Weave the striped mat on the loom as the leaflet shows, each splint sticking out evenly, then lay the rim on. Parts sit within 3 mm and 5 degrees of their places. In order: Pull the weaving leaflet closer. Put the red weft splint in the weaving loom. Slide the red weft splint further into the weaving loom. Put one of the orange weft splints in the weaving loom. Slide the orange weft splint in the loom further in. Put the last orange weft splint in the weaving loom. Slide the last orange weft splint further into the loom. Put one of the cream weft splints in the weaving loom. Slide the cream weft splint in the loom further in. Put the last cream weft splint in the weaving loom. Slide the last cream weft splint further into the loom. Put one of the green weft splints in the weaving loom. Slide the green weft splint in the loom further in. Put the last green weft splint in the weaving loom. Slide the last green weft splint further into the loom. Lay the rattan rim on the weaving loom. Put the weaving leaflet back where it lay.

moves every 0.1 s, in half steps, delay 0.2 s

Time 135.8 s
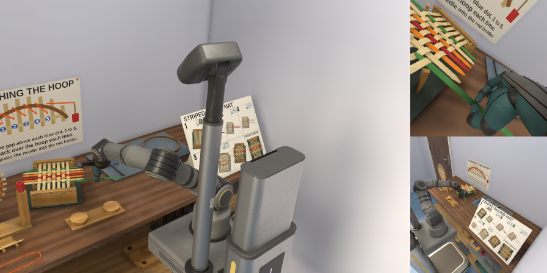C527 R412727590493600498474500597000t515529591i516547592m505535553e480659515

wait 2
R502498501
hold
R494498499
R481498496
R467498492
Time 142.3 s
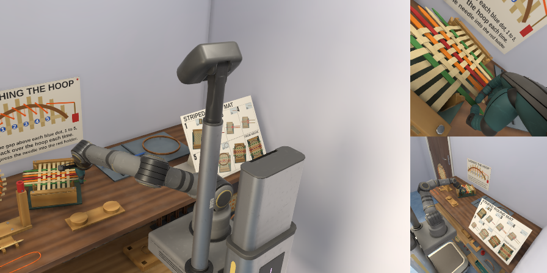C527 R399728586500600500471500596001t515528590i516546592m506537556e472667518

hold
R500498500t500502499i500498499
R500496500t500500499i500499500
R501494498t500499500i500501500
Rt500498500i500502500
R502494501t500497500i500503500
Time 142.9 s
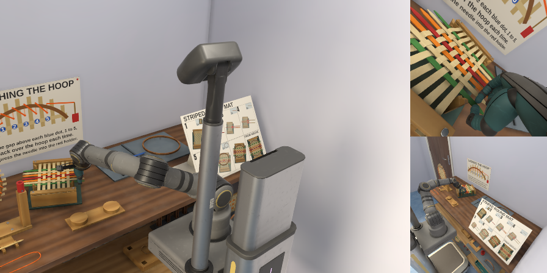C527 R398727586500600500471500596001t515528590i516546592m506537556e472667518

R502494501t500496500i499507500m500500502
R503480506t500499500m500500504
R508466514500502500500m500500505
R528466539500508500500m500500504
R550478569500514500500t500501500m500500503
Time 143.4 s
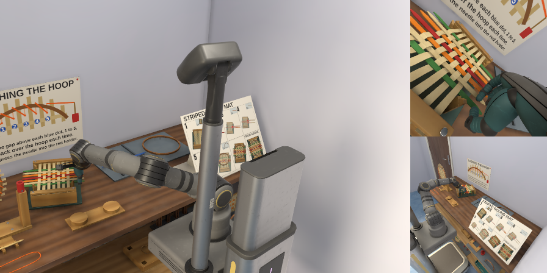C527 R398726586500600500471500596008t514524590i515552592m505536557e472667518

R568494593500520500500
R580502605500522500500e494490526
R584508610500524500500
R586508611500524500500
R585510612500524500500
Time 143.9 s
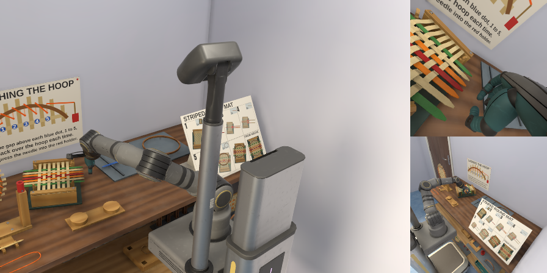C527 R407722599500600500480500598007t514525590i515553592m506536562e473663522

R587510613500524500500
R585510612500524500500
R585510612500524500500
R586510611500524500500
R586510611502524501500
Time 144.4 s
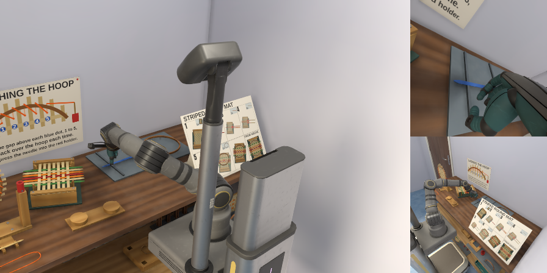C527 R424724621500600500496500600007t514526590i515553592m506536562e470662531

R586508611502524501500
R585508612502524501500e487518578
R585510612500524500500
R586510611501524498500
R585514608500524500500
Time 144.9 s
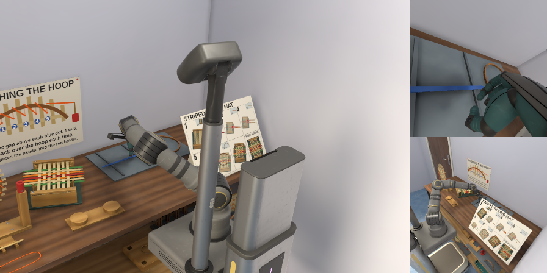C527 R439726641499600500511500599007t514526590i515553592m506536562e468662546

R578518601502522501500
R558530576502516501500
R537536547502510501500
R519530523
hold
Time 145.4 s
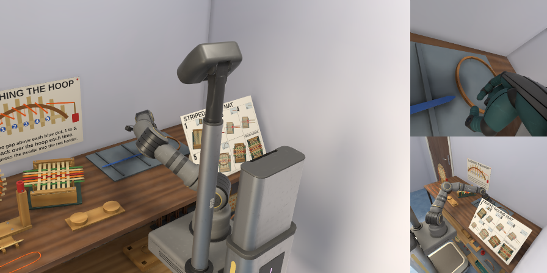C527 R457730664500600500529500596007t514526590i515553592m506536562e467668563

hold
hold
R500500500
hold
R501508503
R503522506498500499500
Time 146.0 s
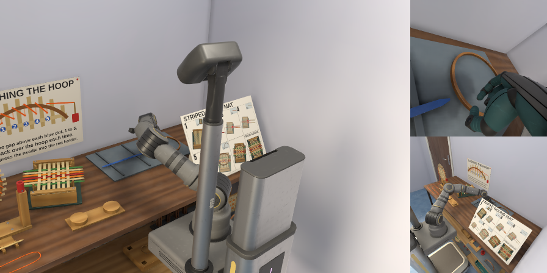C527 R459734667499600500531500595007t514526590i515553592m506536562e467670566

R504534509
R505540507
R502534504
hold
hold
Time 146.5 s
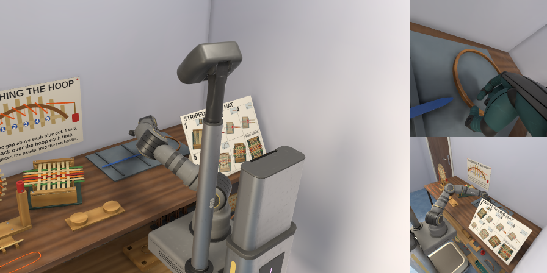C527 R459738668500600500530500595007t514526590i515553592m506536562e467672568

hold
hold
Rt500502501i500497500
Rt500504500i501495500
Rt500504500i501495500
Rt500503500i501495500
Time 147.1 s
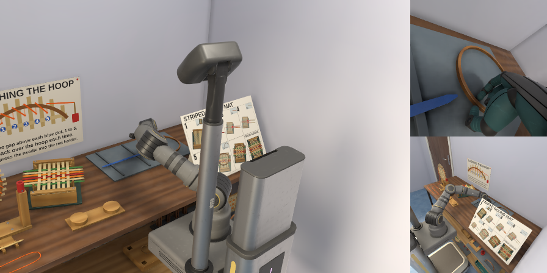C527 R459741668500600500531500595007t514526590i515553592m506536562e467673568

Rt500502500i500495500
Rt500502500i500495500
Rt500503500i500495499
Rt500500499i500498499
Rt501502498i501497498m500500499
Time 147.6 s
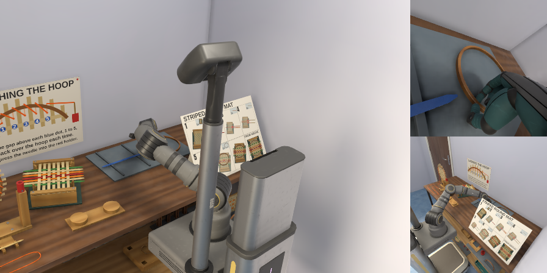C527 R459740668500600500531500595000t515530591i516545592m506536562e467673568

Rt501505496i501495496m500500497
hold
R502494501t500506498i501494497m500500497
R502484501m500500497
R502466501
R500450500m500500497
R500444500
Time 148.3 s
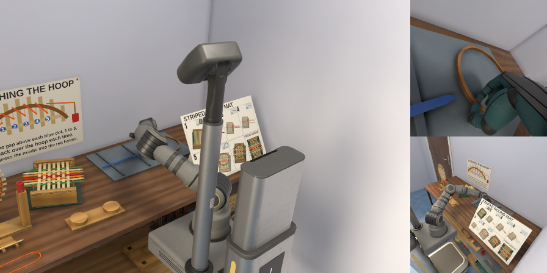C527 R459740668500600500530500595000t515530590i516544592m506537558e467672568

R500448500
R500464500m500500498
hold
R500492500
Rm500501499
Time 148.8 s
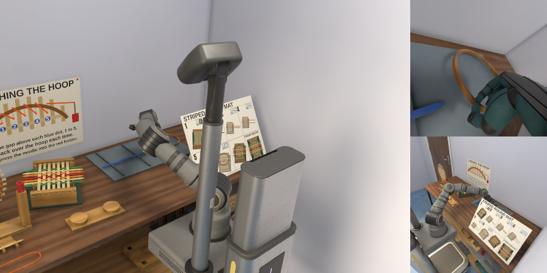C527 R459730668500600500531500595000t514531590i516545592m506537554e468669567

hold
hold
Rm499498499
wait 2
Rm500498501
hold
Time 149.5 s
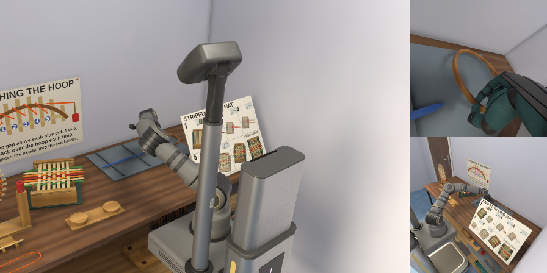C527 R459729668500600500530500595000t514531590i516545592m505536553e468668567

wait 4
R491484488505500499500e490504478
R477470472511500497500
R457448447518498497500
R443434427521494496500
R429436412520482498500
R425448407515470497500
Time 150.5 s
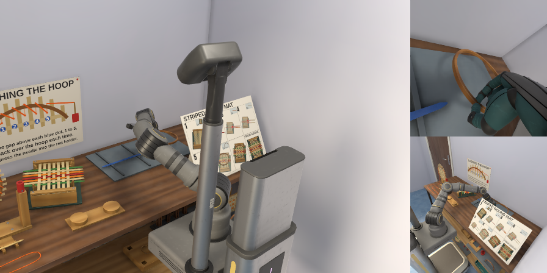C527 R456726665501600504530496595000t514531590i516545592m505534553e467668561

R427470411510458499500
R433486417504452498500
R437496421501450498500
R438498424498450499500
R438500424497448501500
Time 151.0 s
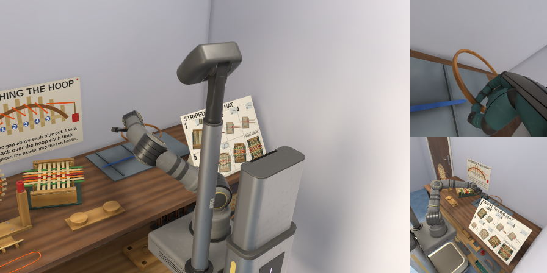C527 R442716647500599515510485598000t514531590i516545592m505534553e469662541

R438500424497448501500
R439500425500448500500
R438500424500448500500
R438500427500448500500
R438500427499448502500
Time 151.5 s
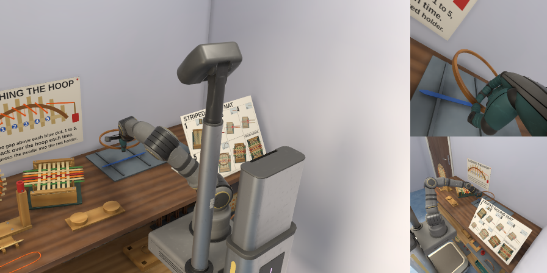C527 R429716631495599514474486596000t514531590i516545592m505534553e478652535

R438500427497450501500
R437498426497450501500
R437498426500448500500
R439498425500448500500
R439498425499448502500
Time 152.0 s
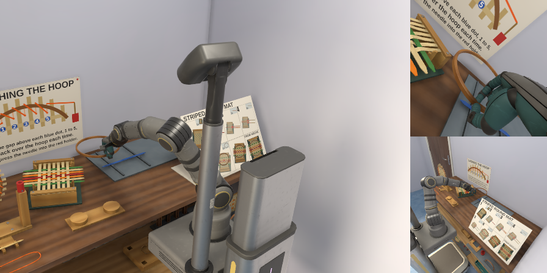C527 R418717617491599511445486582000t514531590i516545592m505534553e487645538

R439498425499448502500
R438498427499448502500
R437498426499448502500
R438498427499450502500e492504530
R443502432499452502500
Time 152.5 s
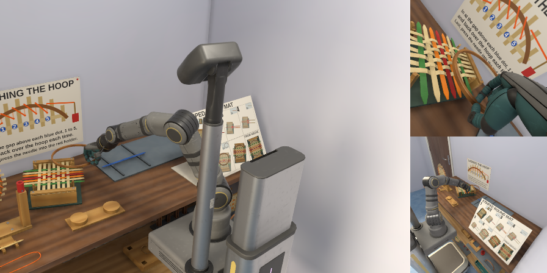C527 R403717600488599507417486555000t514531590i516545592m505534553e491642545

R457520447499464502500
R473532468499476502500
R487530486
R496518495
R500508500500498500500
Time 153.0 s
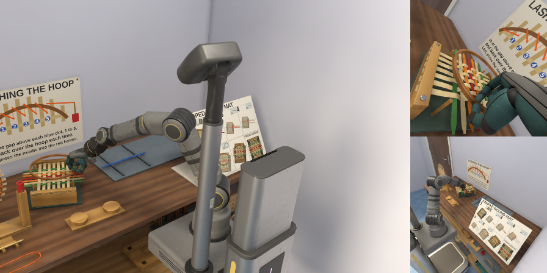C527 R393719588486599503405486528000t514531590i516545592m505534553e489643551

hold
hold
R502498501
R502502501499500502500
R503508499501502503500
R503514499500502504500
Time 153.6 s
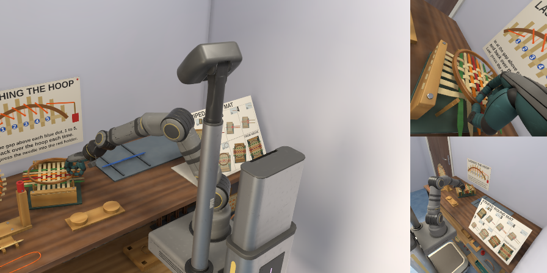C527 R392722587486599503404486526000t514531590i516545592m505534553e488644552

R503516499
R502516501
R502516501
R502514501
hold
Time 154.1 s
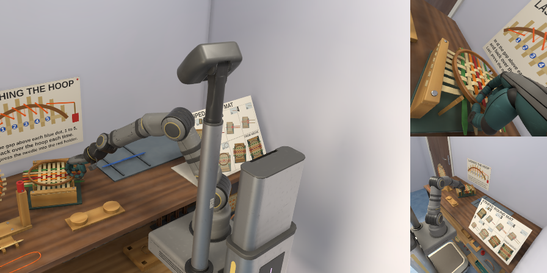C527 R393724587484599503405484527000t514531590i516545592m505534553e488644554

hold
hold
hold
Rt500503499i500497498
R499496502t500499500i500499500
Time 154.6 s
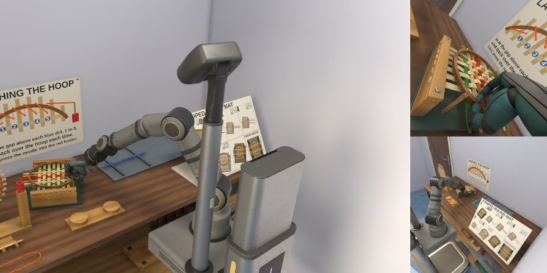C527 R393726587484599503405484527000t514531590i516545592m505534553e488644555

Ri500501500
R500494500t500498500i500502500
Rt500498500i500503500
R502492501t500497500i500503500
R502482501t500492501i499510499m500501503
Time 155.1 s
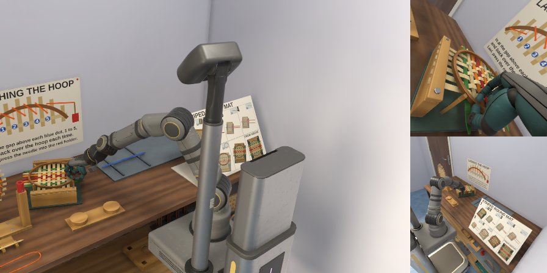C527 R392726587484599503405484527000t514529590i516546592m505534554e488644554

R503466502t499487501i498514499m500501506
R513446501499500497500t498484500i498517499m500501506
R527430502500500493500t499487502i498515500m500502505
R547418499498500487500t500492500m500502503
R563410500497500485500m500501502
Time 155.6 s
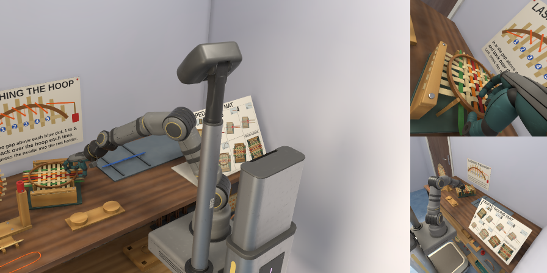C527 R393720587484599503405484526022t513514591i514563592m505535559e490643552

R572408500497502482500
R573410501497502482500m500500501
R564424501497502482500
R550440502496500486500
R531462502
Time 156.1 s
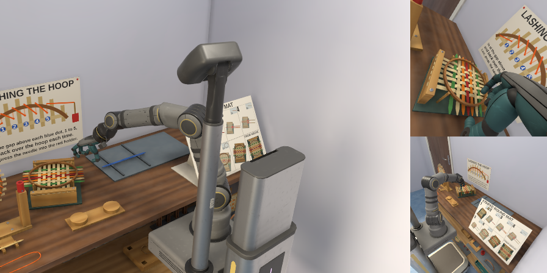C527 R406702586495600501404494527032t513509591i513570592m505536562e501638548

R517480503499500495500
hold
hold
hold
hold
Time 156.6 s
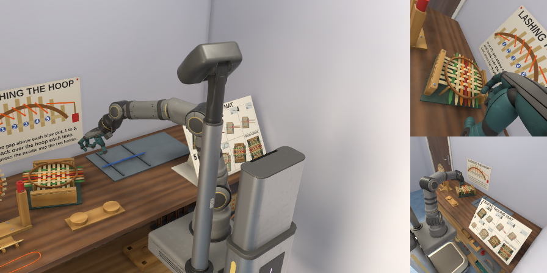C527 R412696586500600500404500527032t513509591i513570592m505536562e507636548

R500492500e499492497
R500476500e499476497
R500458500e499460497
R501442503e500450500
R501434503e502446501
R501436503e502444501
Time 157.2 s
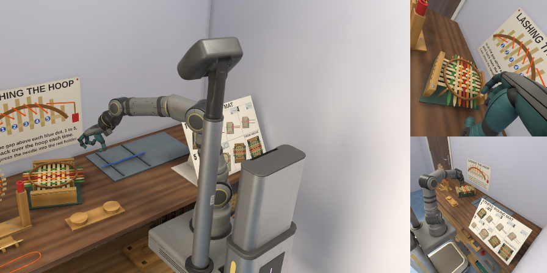C527 R411692586500600500404500527032t513509591i513570592m505536562e507633548

R501440503e502444501
R502444501e500444500
R502444501e500444500
R502444501e500444500
R499450502e498444499
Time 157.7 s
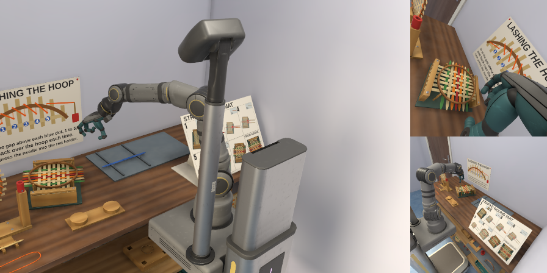C527 R412679586500600500404500527032t513509591i513570592m505536562e507622548

R499462502e497448501
Re497466501
hold
hold
hold
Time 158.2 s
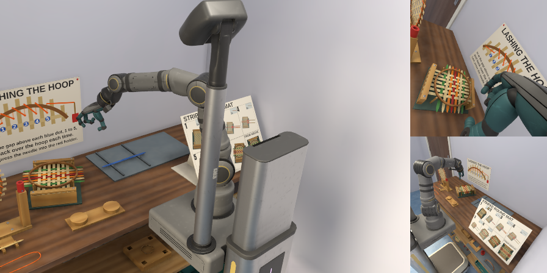C527 R411671586500600500404500527032t513509591i513570592m505536562e507611548

hold
Rt500499501i500501502m500500501
Rt501496507i500506508m500502513
Rt501489512i503513512m499515532
Rt500484510i503514510m498542540
Rt499485505i505510505m499549529
Rt500492501m500536511
Rt499497500i502502500m500519501
